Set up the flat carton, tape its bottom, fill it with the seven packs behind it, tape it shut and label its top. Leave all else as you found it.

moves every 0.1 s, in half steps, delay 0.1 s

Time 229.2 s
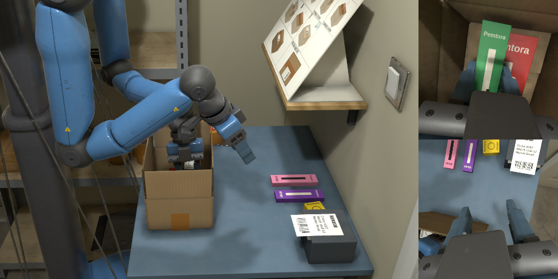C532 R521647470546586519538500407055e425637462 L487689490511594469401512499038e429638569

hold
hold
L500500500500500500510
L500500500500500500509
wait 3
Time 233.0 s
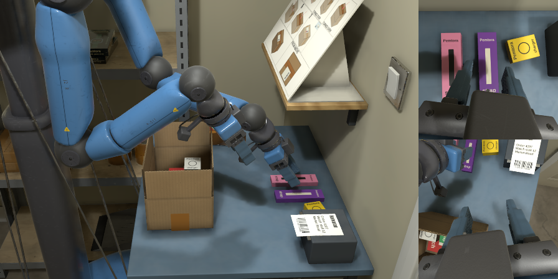C532 R521647470547586519538500407055e425637462 L562691505558581494484504401047e461630549

L524546498496478507500
L532554495496474507500
L531552498496476507500
L520540499496486509500
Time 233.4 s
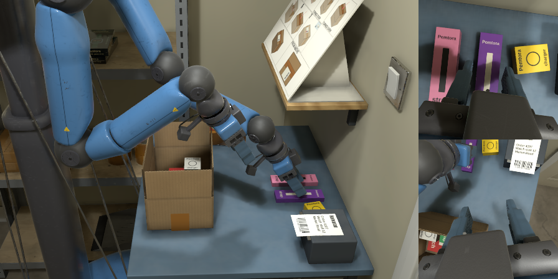C532 R521647470547586519538500407055e425637462 L568701504554584501499501400053e470624544

L511524501498496509500
L503512503500500506500
L501502502
hold
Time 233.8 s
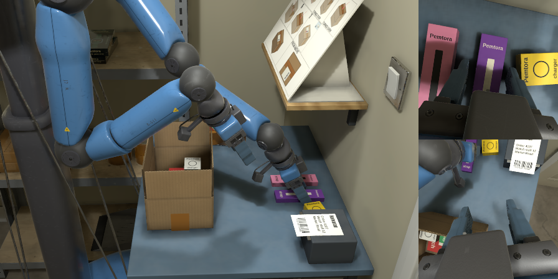C532 R521647470547586519538500407055e425637462 L570706504550587502503500400059e481615539

hold
L500500500500500500460
L500500500500500500460
L500500500500500500460
hold
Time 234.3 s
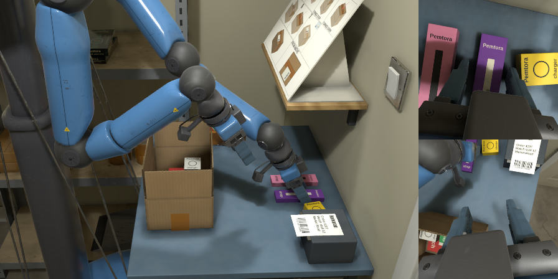C532 R521647470547586519538500407055e425637462 L570706504550587502503500400059e481615538

hold
L498500501500500500460
L500500500500500500490
L500500500500500500490
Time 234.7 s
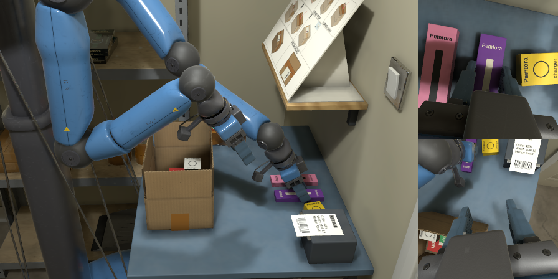C532 R521647470547586519538500407055e425637462 L570706504550587502503500400038e481615538

L500500500500500500490
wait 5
R510508497501500502518 L496490499499500496500
R520518497 L487478499500500492500
R524522496499500502500 L477464500500508494500
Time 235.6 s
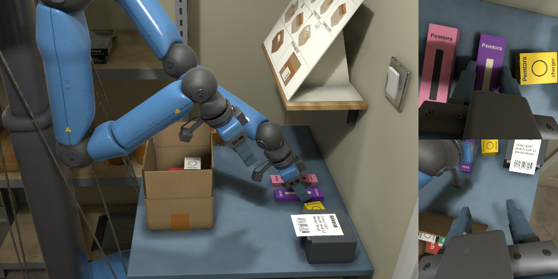C532 R522649470546587519538501407055e425637462 L569705504551586502503500400038e479617539

R522520496499500502500 L469450502502516499500
R522520498499500502500 L463442502501520502500
R526524497499498502500 L452430499501526502500
R530528496499498502500 L441418497501532504500
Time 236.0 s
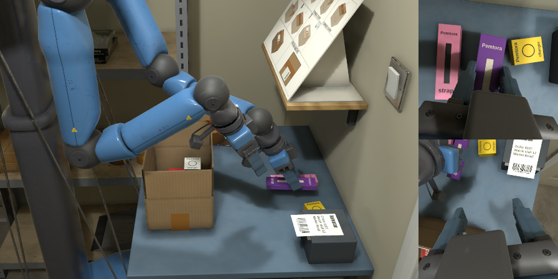C532 R528654469544588519538501408073e430638461 L562693504552585495491500400038e466627547

R532532497501500504500 L431406496499538504500
R537534498501500504500 L420396497498544507500
R539534500499498504500 L410394495498548507500
R540534502499498504500 L400396492498550507500
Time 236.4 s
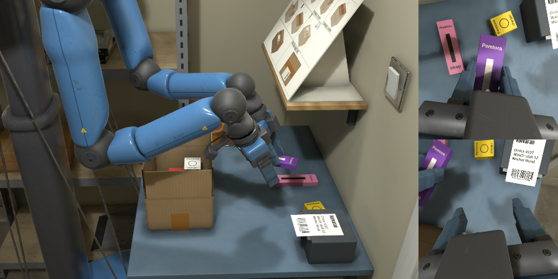C532 R536661468541589519539502408073e436638461 L545672504545587480462498408038e452634555

R538534508499500504500 L393406488497552505500
R537534513499500502500 L388418483495552505500
R536532519499498502500 L380440477495552504500
R536530525499498504500 L374462470493552504500
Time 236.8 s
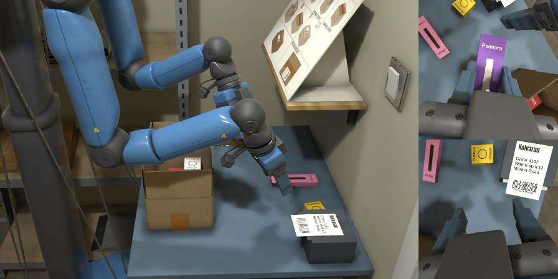C532 R544669470538591519540503408073e444637461 L521652501531587462430495429038e443636560

R535530530 L375488468493552504500
R534530532501498504500 L379510466494550502500
R532530535501498504500 L390538468495548504500
R531530537499500504500 L403566470497546505500
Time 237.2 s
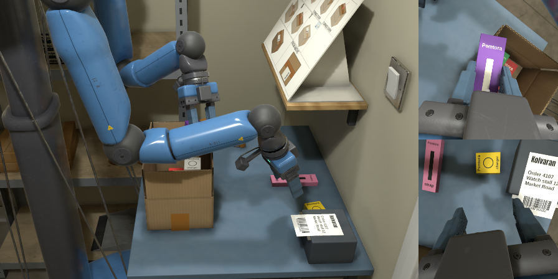C532 R552676477535592520541504409073e452636462 L494651494513586450409491461038e432638567

R530530535 L422590471499542504500
R532530533499500502500 L439604473501536504500
R531532529 L453606480501530502500
R530534525499500502500 L463602485501526502500
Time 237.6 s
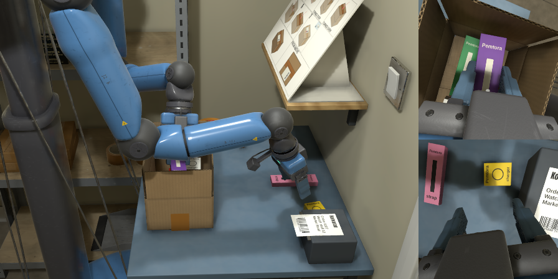C532 R559683485532593519541504409073e460634464 L478671488496586449401489489038e425638573

R526534518499500502500 L477580492500516500500
R525532510497500503500 L493554498
R522530504 L498534501
R519526503496502501500 L500522500
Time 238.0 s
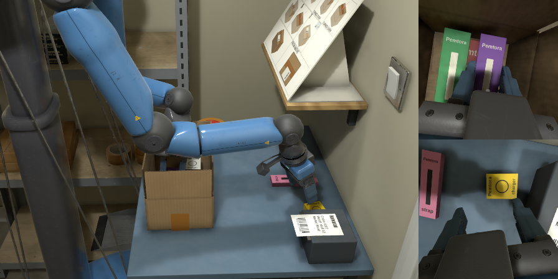C532 R565691488530594517541503409073e468631467 L474687487491586450401488499038e424637574

R513516501496502501500 L500512500
hold
hold
hold
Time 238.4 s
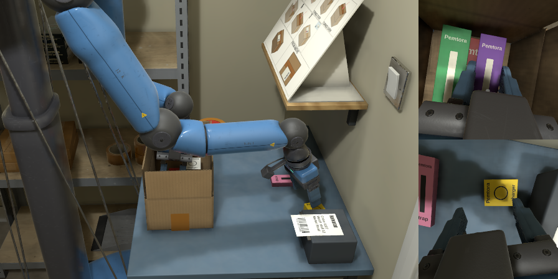C532 R568694489530594515540502408073e472629467 L474689487491586450401489499038e424637574

R511518495499510502500 L498500501500500500510
R524538489497518505500 L500500500500500500509
R528544490495522505500
R529544492494522508500
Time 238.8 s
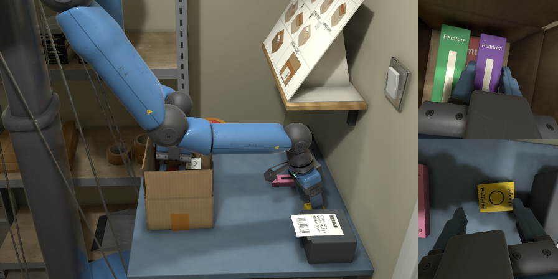C532 R571700487528595511531501405073e476627468 L474689487491586450401489499038e424637574

R522536496496512507500 L500498500
R510532499498504509500
R501530502
hold
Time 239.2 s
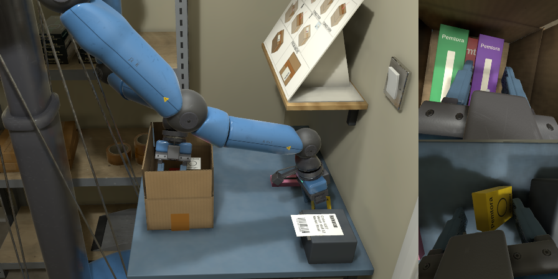C532 R574706486524597505523499403073e487619471 L474689487491586450401489499047e424637574

hold
hold
hold
R498498501
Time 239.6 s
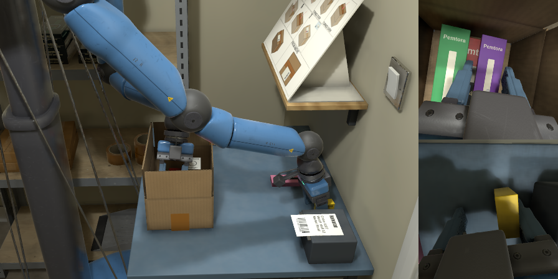C532 R575707487523597506523500403073e489618471 L474689487491586450401488499047e424637574

L498498501
hold
L500500500
hold
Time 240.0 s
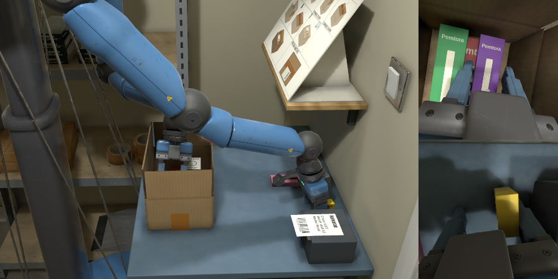C532 R575707487524597506523500403073e489618471 L474689487491586450401489499047e424637574

hold
R498498501500500500460 L498482501
R500498500500500500460 L502462501501500498500
R500500500500500500460 L519432507503498489500
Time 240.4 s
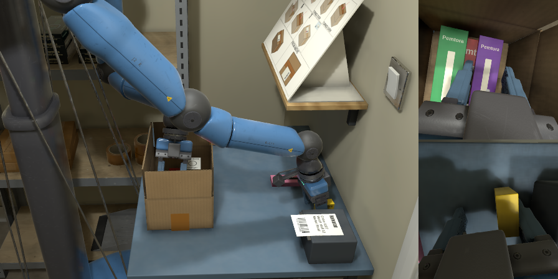C532 R575706487524597506523500403073e489618471 L474686487491586450401489499047e424637574

L537402513502494477500
R500500500500500500460 L548384522502492468500
R500500500500500500460 L552378530503492464500
R498498501500500500463 L550386532503492464500
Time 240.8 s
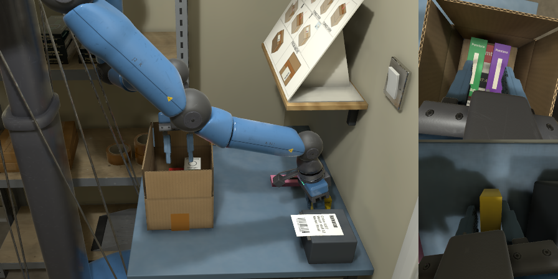C532 R575707487523597506523500403033e489618471 L482664491510587451400508494047e424637575

L541404530502492468500
R500500500 L524442518
L507482504500498494500
L504498499499500498500
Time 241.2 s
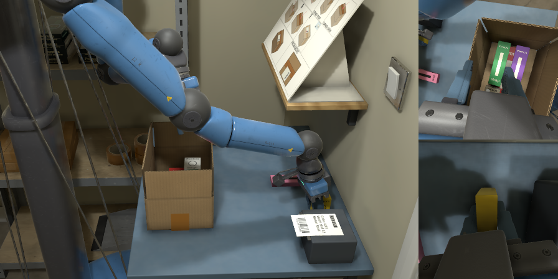C532 R575706487523597506523500403026e489618471 L489647496527584453404525490047e425637573

hold
hold
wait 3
L502502499
hold
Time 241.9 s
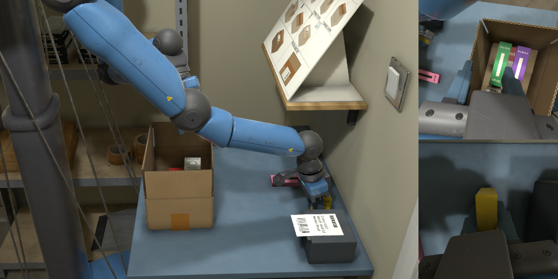C532 R575706487523597506523500403026e489618471 L489647496527584452404526490047e425637573

L502500499
hold
hold
R498494501 L513498534499484502500
R496488499498500499500 L530498571496466507500
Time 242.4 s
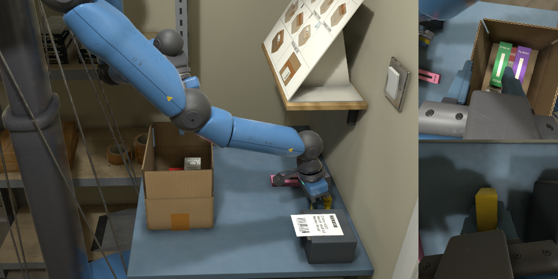C532 R575706487523597506523500403026e489618471 L490647496527584452404526490047e425637573

R488486501491502498500 L538500595494456510500
R480488503485506498500 L544500608492450510500
R470490504479510498500 L547500620492444510500
R464492504472510497500 L549500626494442510500
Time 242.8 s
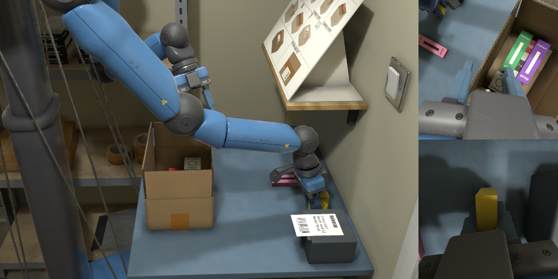C532 R572704487524597499521494402026e484622472 L498647515535584458410518460047e418637576

R460496505468512496500 L549500628494440510500
R460498505468514496500 L549502628492440510500
R459500503470512496500 L546502624492442510500
R461502502472512495500 L542502617494446510500
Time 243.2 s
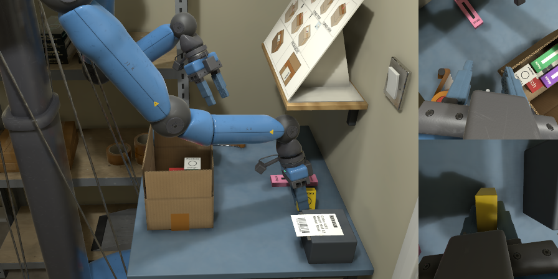C532 R564703488526593475512471405026e476625477 L509647543544585471435508424047e414636572

R468504503476510496500 L536500602494452508500
R476506502481506499500 L529500583495460505500
R488504501490504501500 L515500548499476502500
L504500515
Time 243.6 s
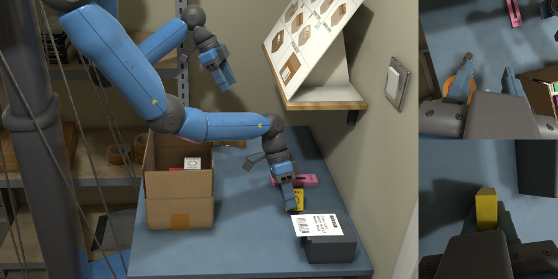C532 R557704488526586457504454411026e474626481 L517647565547586483466500406047e420637568

L501500502
hold
R498500501500500500510
R500500500499500498506
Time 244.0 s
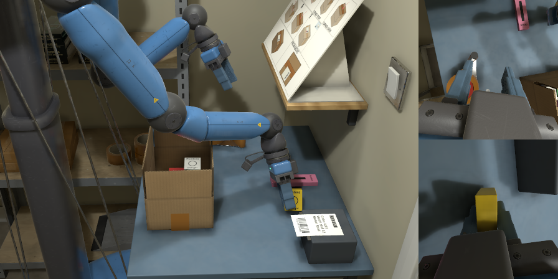C532 R556704488525586455504453412026e474625482 L517647567548586485469500405047e421637568

R500500500
hold
hold
hold
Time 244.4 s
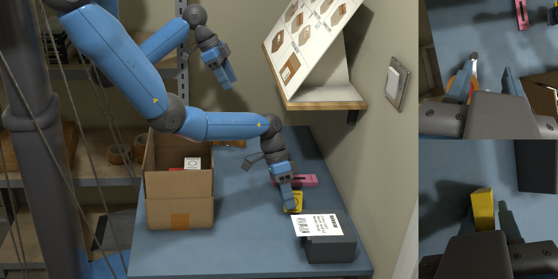C532 R556704488526585455503453412032e474626481 L517647567548586485469500405047e421637568

R499494504509500502540
R499488511517500502500
R500492515521500501500
R498502517525500501500
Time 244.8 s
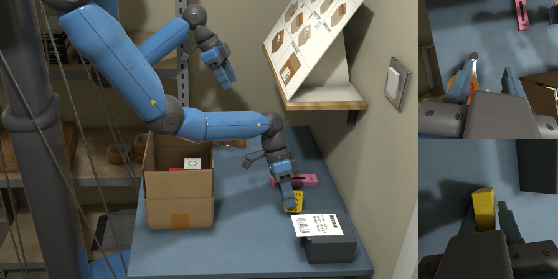C532 R556703490526588461504459409032e472627480 L517647567548586485469500405047e421637568

R499508519532500502500
R498510521535500501500
R499508525535500501500
R500502523534500501500
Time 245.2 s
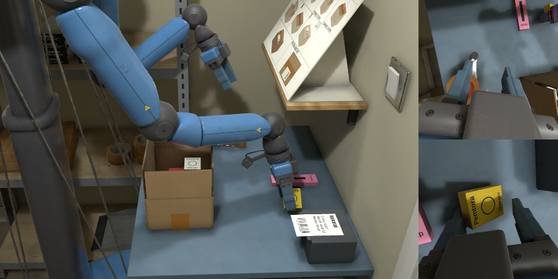C532 R556704494525595482504480402072e469629476 L517647567548586485469500405047e421637568

R500482516525500501500
R498466509515496500500
R501470504508480500500
R503484503504464499500
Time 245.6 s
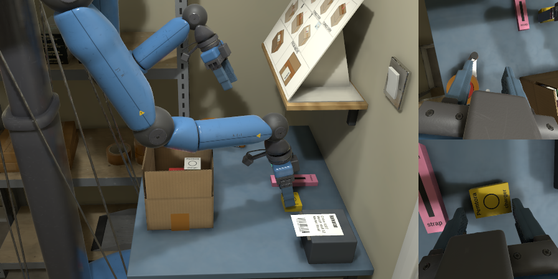C532 R556701498524597501505499400072e467631472 L517647567548586485469500405047e421637568

R503494503502452499500
R502500501502444499500
R504502501500438500500
R504502501499434498500
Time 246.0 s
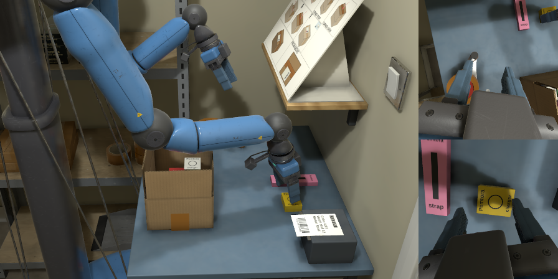C532 R556699498522597511539502408072e467631471 L517647567548586485469500405047e421637568

R504502501499432498500
R504502499498432501500
R504500499498434501500
R504500499499434498500
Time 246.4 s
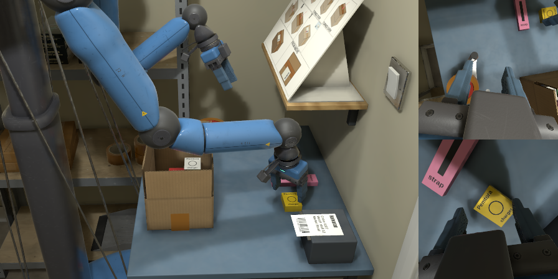C532 R557699498514597520579501439072e472629470 L517647567548586485469500405047e421637568

R501500498499436498500
R501500498498440501500
R501500498498446501500
R501498498499456498500
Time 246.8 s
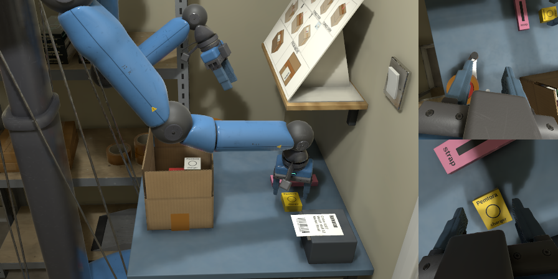C532 R558700498504597524599501483072e479625470 L517647567548586485469500405047e421637568

R499498498500476500500
hold
R500500500500500500500
hold
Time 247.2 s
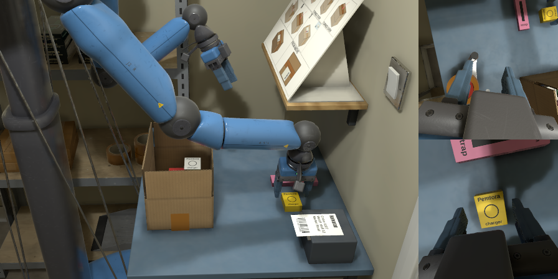C532 R558700498499597524600500504072e483623470 L517647567548586485469500405047e421637568

R500502500
R503516497
R505532495500498500500
R505532495
R501522498
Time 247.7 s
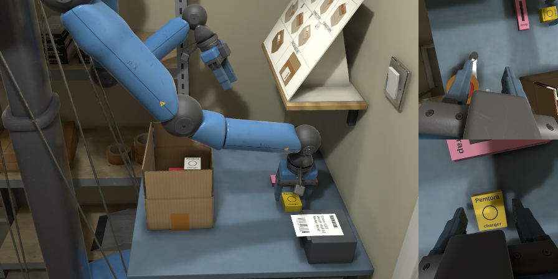C532 R559703497499597524600500505072e485621470 L517647567548586485469500405047e421637568

R502510499
hold
hold
R498500499500500500460
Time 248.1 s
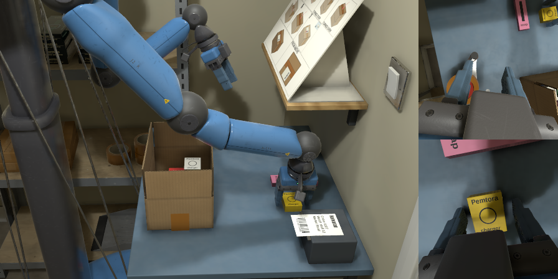C532 R559706497498597524600500505072e487620470 L517647567548586485469500405047e421637568

R499500498500500500460
R500500500500500500460
hold
hold
